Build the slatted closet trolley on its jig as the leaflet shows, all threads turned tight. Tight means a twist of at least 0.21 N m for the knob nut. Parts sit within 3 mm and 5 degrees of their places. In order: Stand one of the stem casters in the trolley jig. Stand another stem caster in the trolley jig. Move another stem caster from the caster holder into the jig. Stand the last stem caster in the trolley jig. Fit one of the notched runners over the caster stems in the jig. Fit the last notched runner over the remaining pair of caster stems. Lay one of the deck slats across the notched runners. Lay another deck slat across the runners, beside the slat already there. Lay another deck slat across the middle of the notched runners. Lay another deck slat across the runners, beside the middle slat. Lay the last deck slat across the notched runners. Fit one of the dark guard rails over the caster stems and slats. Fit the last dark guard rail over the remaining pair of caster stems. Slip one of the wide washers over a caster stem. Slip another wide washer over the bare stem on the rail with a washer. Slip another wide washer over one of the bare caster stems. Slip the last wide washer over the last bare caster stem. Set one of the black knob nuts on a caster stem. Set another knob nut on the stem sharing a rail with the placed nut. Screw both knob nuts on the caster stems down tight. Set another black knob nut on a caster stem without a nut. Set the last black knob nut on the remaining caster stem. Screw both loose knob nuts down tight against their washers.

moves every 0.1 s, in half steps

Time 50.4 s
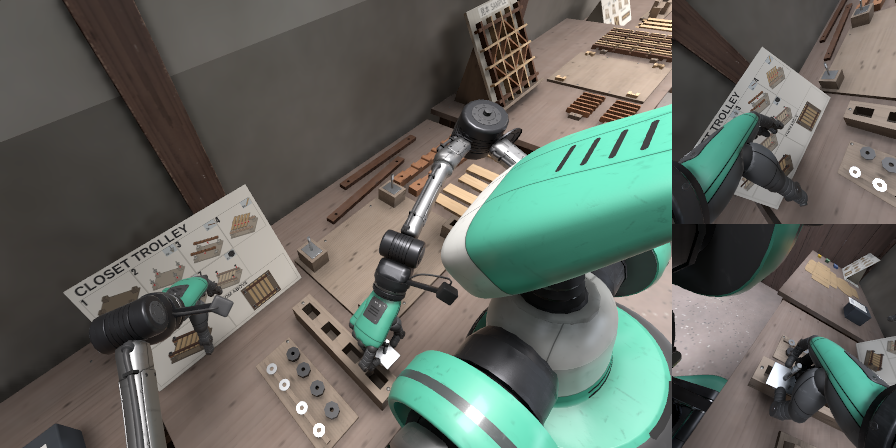C547 R504656309512598485427499432020t517522607i517570608m506545563r490541557l479541552e567597403 L425632321499600501515501401096t515512623i521394624m504394625r487393622l472396602e462610225

R575496610503500495500e624526558
R578500610e634530545
R577502607503498495500e638528531
R576500608504498493500
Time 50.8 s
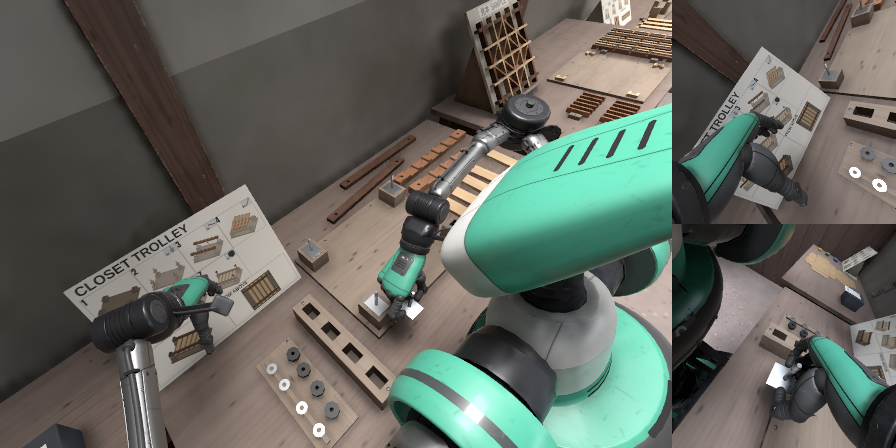C547 R522655335514598487426502432020t517522607i517570608m506545563r490543556l478542551e595603414 L425632321499600501515501401096t515512623i521394624m504394625r487393622l472396602e462610225

R576500608504500493500
R576500608504500493500
R575500610
R575500610503498495500
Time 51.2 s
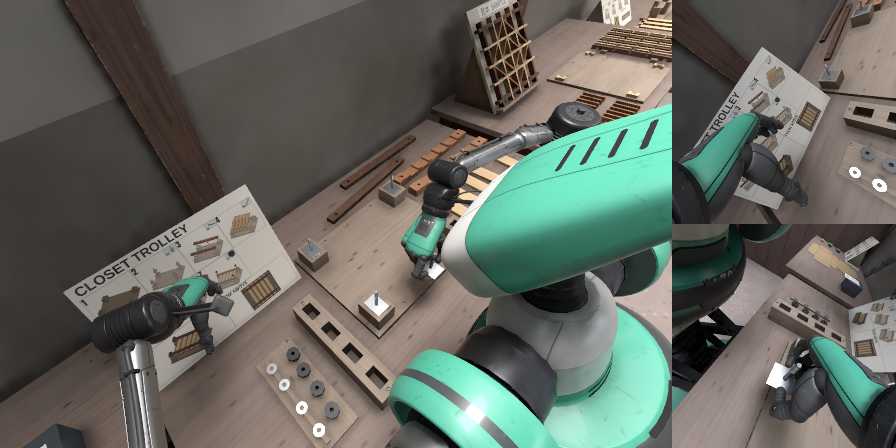C547 R536655356517598490426505433020t517522607i517570608m506545563r490543556l478542551e624610412 L426632321499600501515501401096t515512623i521394624m504394625r487393622l472396602e462610225

R575500610504500493500
R575500610504500493500
R575500610
R573502606503498495500
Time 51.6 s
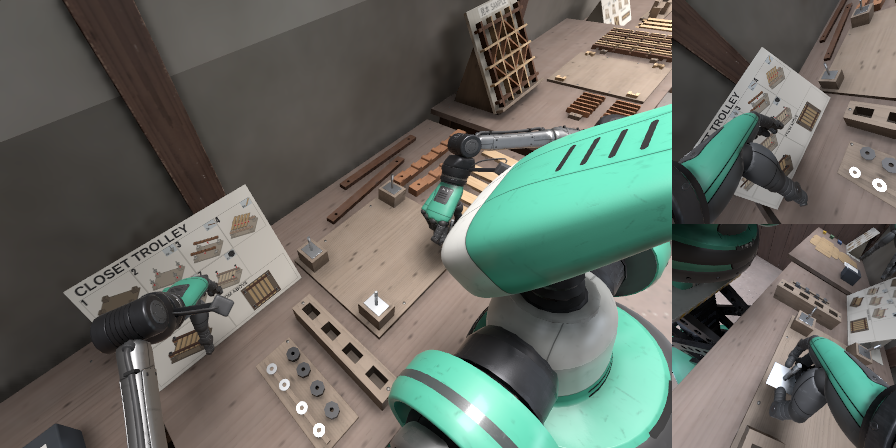C547 R553655382519598492426509433020t517522607i517570608m506545563r490543556l478542551e643615403 L426632321499600501515501401096t515512623i521394624m504394625r487393622l472396602e462610225

R568502599504500493500
R554510580
R536524553504500498500
R518528528 L500500500
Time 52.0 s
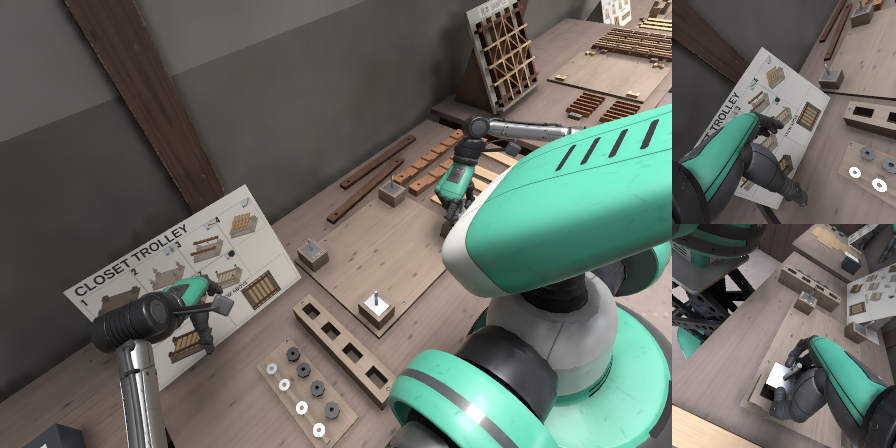C547 R565658399521598494426511433020t517522607i517570608m506545563r490543556l478542551e650616398 L426632321499600501515501401096t515512623i521394624m504394625r487393622l472396602e462610225

R507516511
hold
R500500500501500498500
hold
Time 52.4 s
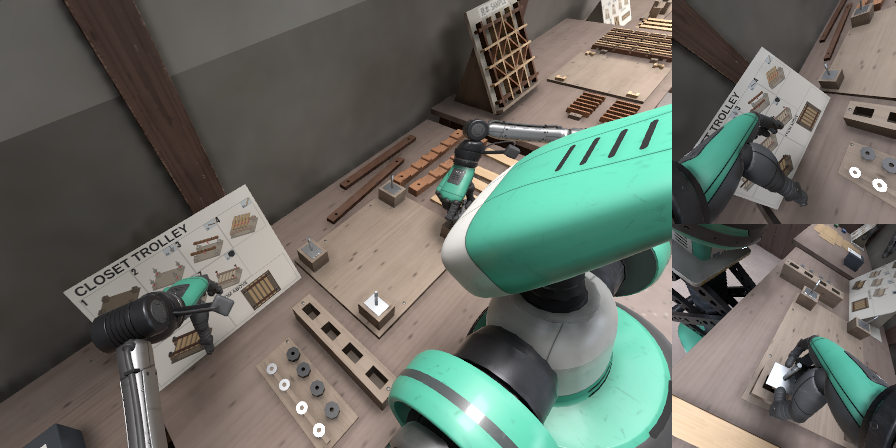C547 R566660401521598495427512433020t517522607i517570608m506545563r490543556l478542551e650617398 L426632321499600501515501401096t515512623i521394624m504394625r487393622l472396602e462610225

hold
R501502498501498498500
R501504498502498497500
R501508498503498495500
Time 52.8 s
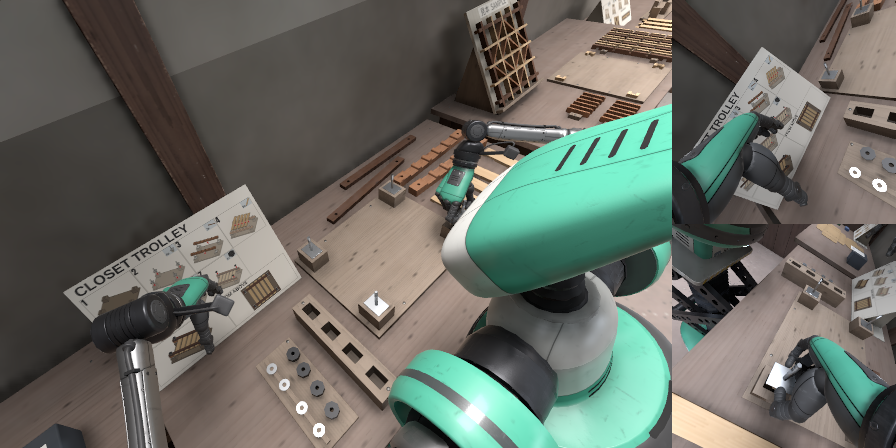C547 R566661401523597496427514433020t517522607i517570608m506545563r490543556l478542551e649617398 L426632321499600501515501401096t515512623i521394624m504394625r487393622l472396602e462610225

R502510501
R502510501
R502510501
R501510498
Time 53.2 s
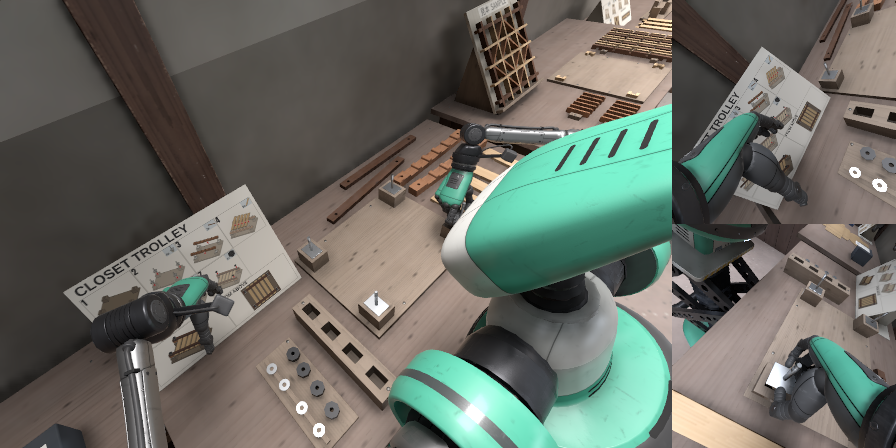C547 R566663401525597497428516432020t517522607i517570608m506545563r490543556l478542551e649617399 L426632321499600501515501401096t515512623i521394624m504394625r487393622l472396602e462610225

R500510500
R500508500
R498504499
R499502497498500503500
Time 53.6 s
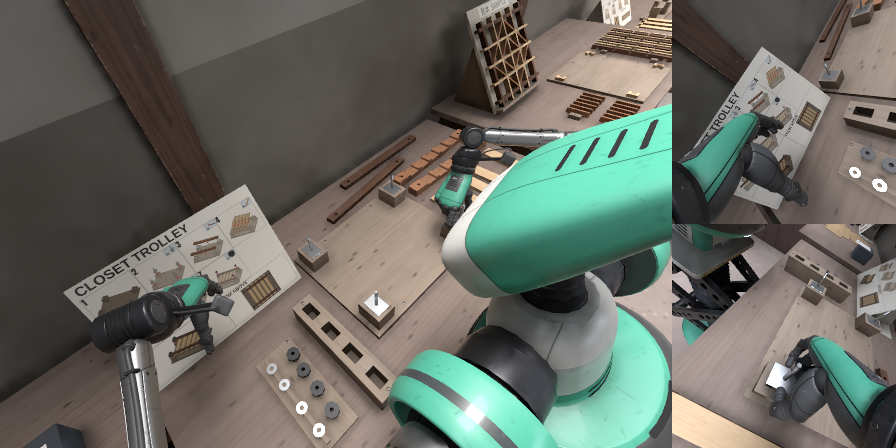C547 R566665401525597497428516433020t517522607i517570608m506545563r490543556l478542551e649617399 L426632321499600501515501401096t515512623i521394624m504394625r487393622l472396602e462610225

R500504500496500507500
R503508502492500509500
R503510502489500510500
R503510502491500511500
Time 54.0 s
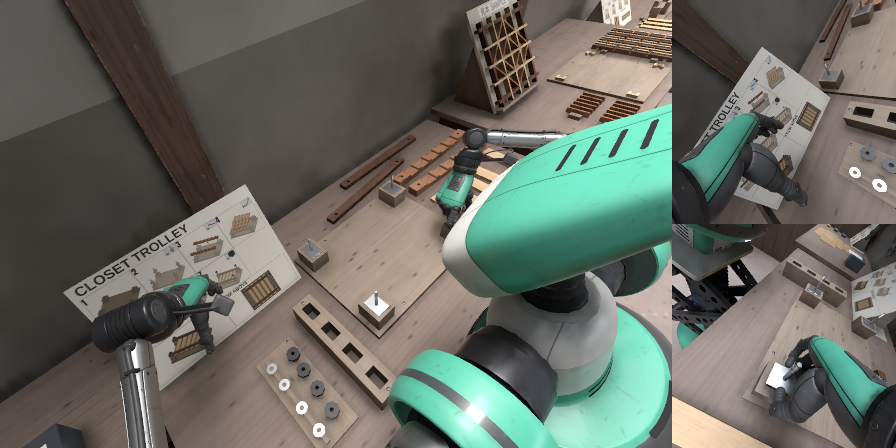C547 R566667401519598492427508432020t517522607i517570608m506545563r490543556l478542551e651617397 L426632321499600501515501401096t515512623i521394624m504394625r487393622l472396602e462610225

R503510502492500509500t499507497
R502510501494500506500
R501510503
R499510502499500502500
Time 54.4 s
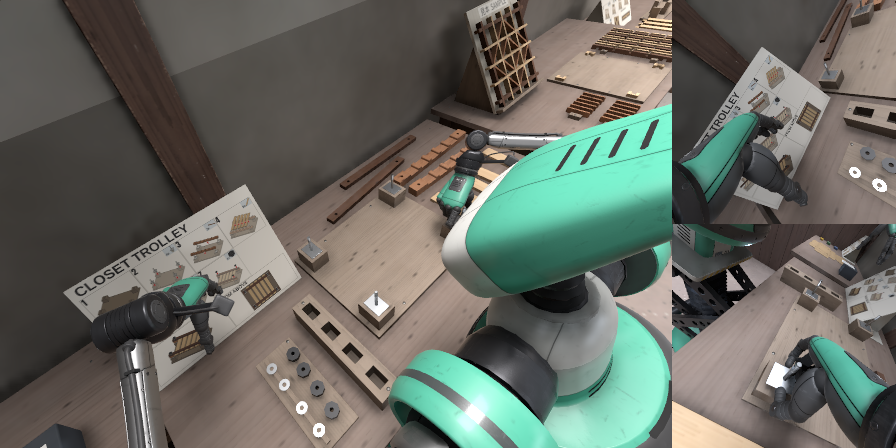C547 R567669402515598487427502432020t517522607i517570608m506545563r490543556l478542551e652618396 L426632321499600501515501401096t515512623i521394624m504394625r487393622l472396602e462610225

R500510500
R501510498
R501510498
R500508500
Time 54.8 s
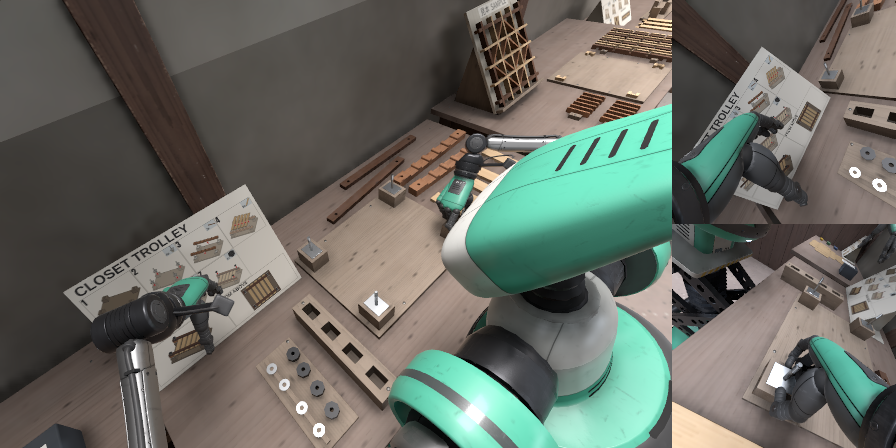C547 R567671402514598487427502432020t516522607i517570608m506545563r490543556l478542551e652618396 L426632321499600501515501401096t515512623i521394624m504394625r487393622l472396602e462610225

R500508500
hold
R500502500
R500498500
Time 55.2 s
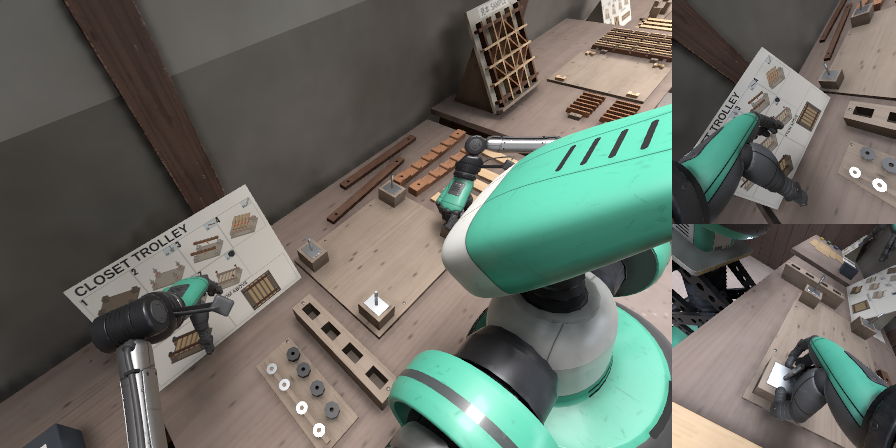C547 R567672402514598487427502432020t516522607i517570608m506545563r490543556l478542551e652618396 L426632321499600501515501401096t515512623i521394624m504394625r487393622l472396602e462610225

hold
hold
hold
hold
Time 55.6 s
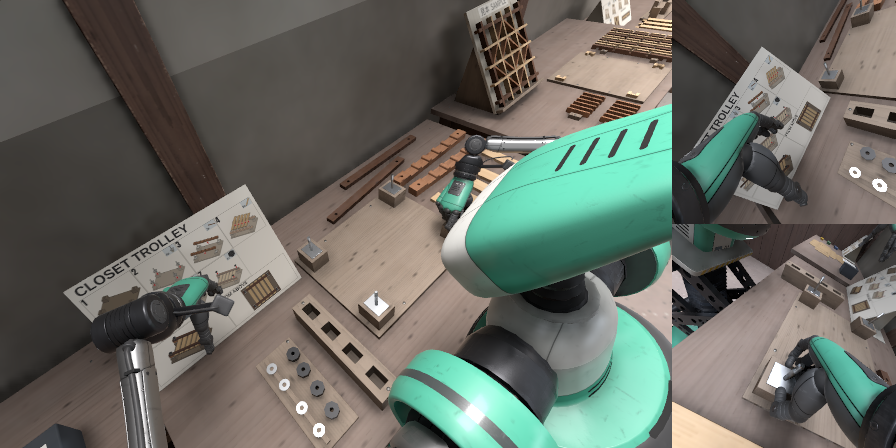C547 R567672402514598487427502432020t516522607i517570608m506545563r490543556l478542551e652618396 L426632321499600501515501401096t515512623i521394624m504394625r487393622l472396602e462610225

hold
R500500500t499504499i501494498
Rt500501500i500499500
Rt500499500i500501500
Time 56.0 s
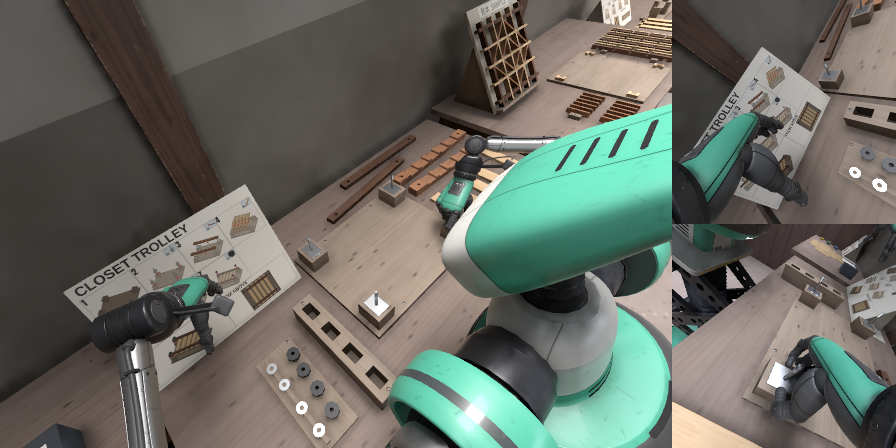C547 R567672402514598487427502432021t516522607i517570609m506545563r490543556l478542551e652618396 L426632321499600501515501401096t515512623i521394624m504394625r487393622l472396602e462610225

Rt500498500i500502500
Rt500497500i500503500
Rt499495500i499506500m500499503r500499502l500499502
Rt500497499i499505499m500499506r500499504l500499503
Ri499503499m500500507r500498507l501497504
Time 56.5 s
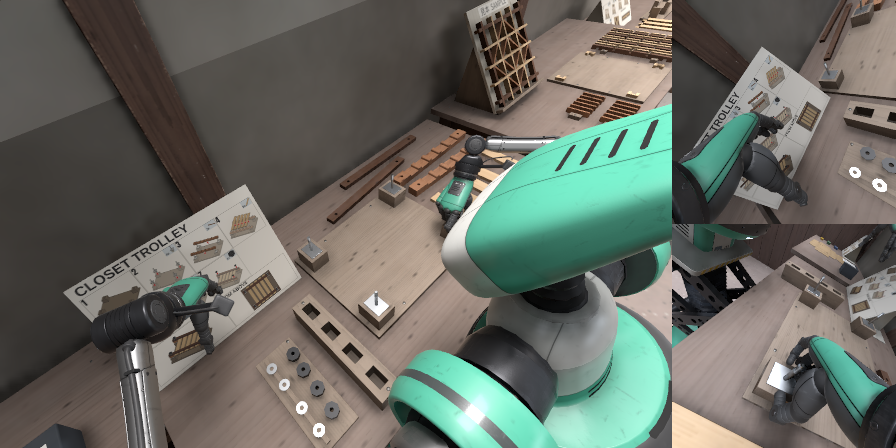C547 R567672402514598487427502432027t516517607i516576608m506544567r490542559l478541553e652618396 L426632321499600501515501401096t515512623i521394624m504394625r487393622l472396602e462610225

Rm500500506l501498505
Rm500500506r500500504l500500503
Rr500500502l500500503
Rr500500502l500500503
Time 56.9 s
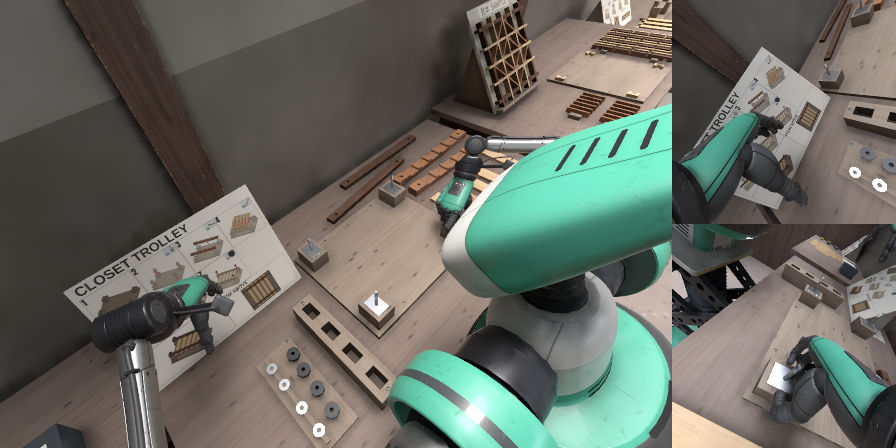C547 R567672402514598487427502432027t516518606i516576608m506544573r490541564l478539557e652618396 L426632321499600501515501401096t515512623i521394624m504394625r487393622l472396602e462610225

R501492498l500500502
R500480500r500500502l500500502
R500462500r500499501
R500440500l501500501
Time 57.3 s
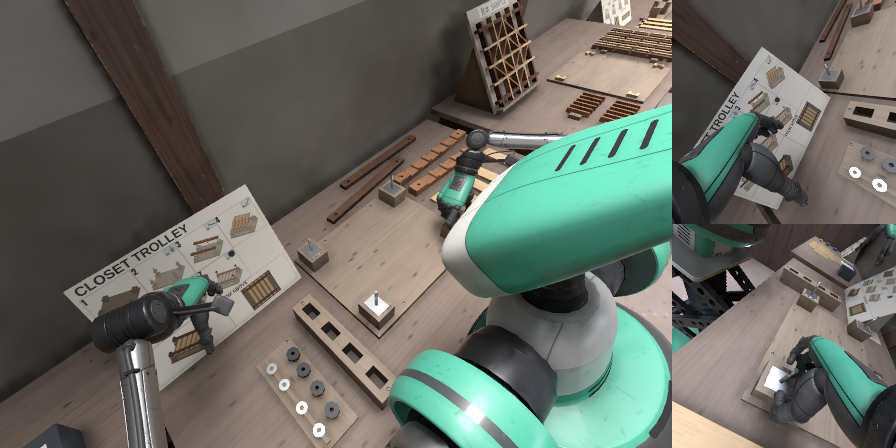C547 R567667402514598487427502432027t516518606i516576608m506544574r490540566l478539560e652618396 L426632321499600501515501401096t515512623i521394624m504394625r487393622l472396602e462610225

R500420500
R500406500
R500408500
R499422502
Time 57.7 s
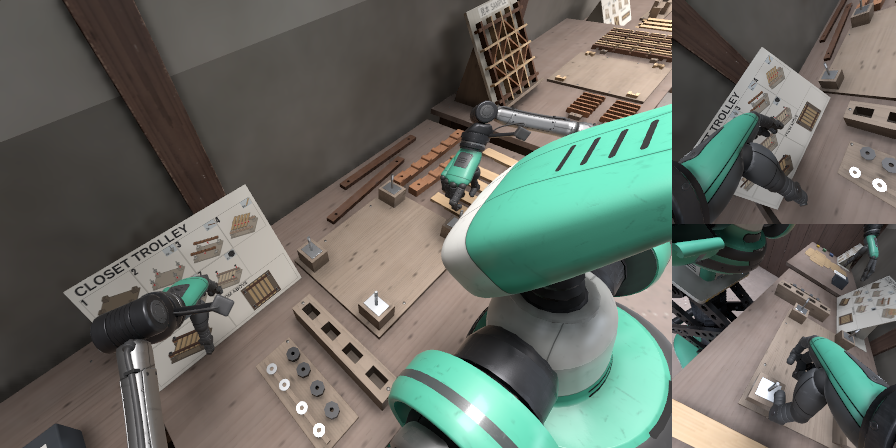C547 R567648401513598488427501432027t516518606i516576608m506544574r490540566l479539560e651616397 L426632321499600501515501401096t515512623i521394624m504394625r487393622l472396602e462610225

R499442502
R500472500
hold
R500500500
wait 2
